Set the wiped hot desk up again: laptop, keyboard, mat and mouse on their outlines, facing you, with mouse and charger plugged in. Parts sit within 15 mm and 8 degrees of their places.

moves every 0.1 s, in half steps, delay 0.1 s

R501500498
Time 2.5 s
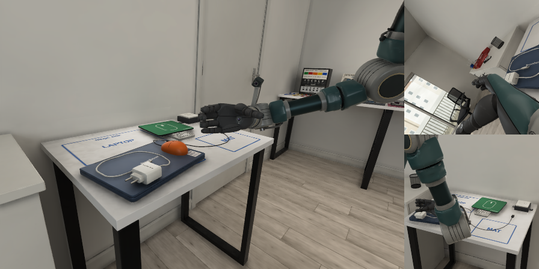C518 R520520358494486401400502506096t515488623i521606624m504606625r487607622l472604602e620498387

Rm500498500
Ri498500500m500481499r500489501l500498501
Ri496500500m500456485r500458494l502476507
Ri495500500m502445462r502437467l506446496
Rm502459456r503450448l507439468
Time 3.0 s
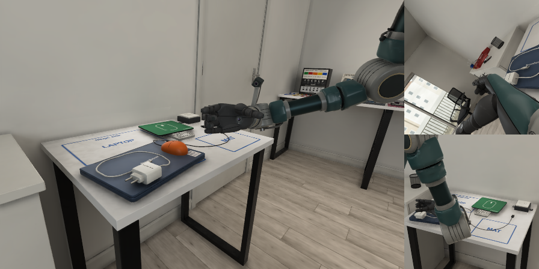C518 R520520358494486401400501506086t515488623i518605624m504572617r487576620l473589608e620498387

Ri498500500m502483469l505462455
Rl501489465
Rm500499494l500500486
Rm500500496r500500495l501500495
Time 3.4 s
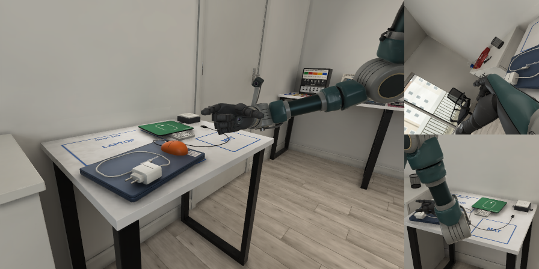C518 R520520358494486401400502506072t515488623i515605624m506544578r490540571l478538564e620498387

Rl501501496 B503501502
Rr500501497l500501497 B511503509
B524505518
B536508527
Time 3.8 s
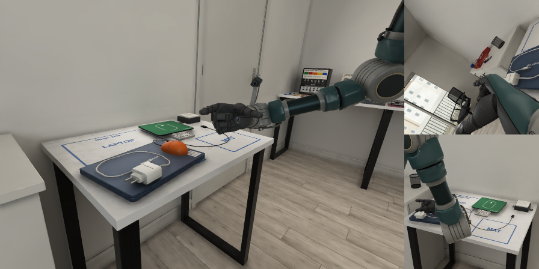C518 R517520358496486401400501504072t515488623i515605624m506544575r490540566l479539560e615498390

B545511533
R493502502 B550513538
B553514541
B553514541
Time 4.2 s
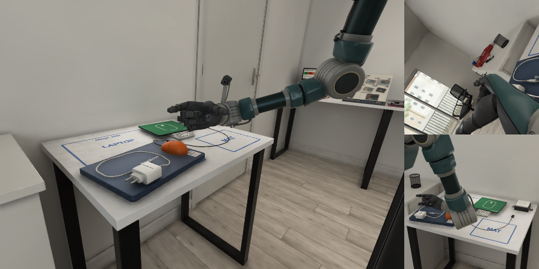C518 R496520361506486401400502494072t515488623i515605624m506544575r490540566l479539560e592498402

B550513538
B544511533
B535509527
B524506519
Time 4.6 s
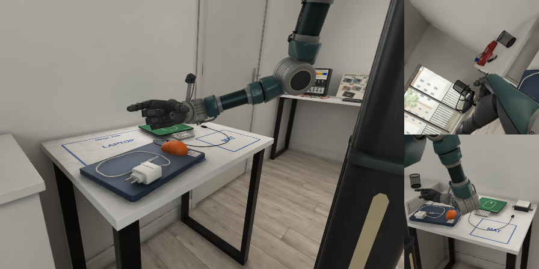C518 R478520362515486402401502485072t515488623i515606624m506544575r490540566l479539560e573498410

B512503509
hold
hold
hold
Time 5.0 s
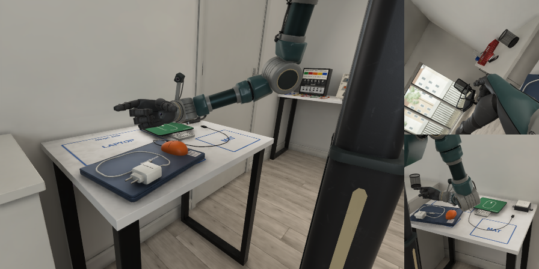C518 R474520361517486403402501482072t515488623i515606624m506544575r490540566l479539560e565498412

hold
hold
hold
hold
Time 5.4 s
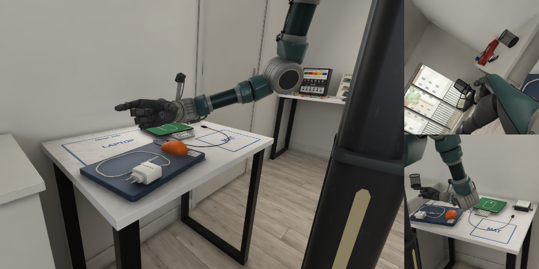C518 R473520361517486403402502482072t515488623i515606624m506544575r490540566l479539560e564498412

hold
R504502514504500495500t500504501i500497501
R506506535505502489500t500509501i500491501
R511512574511506478500t500511501i500489501
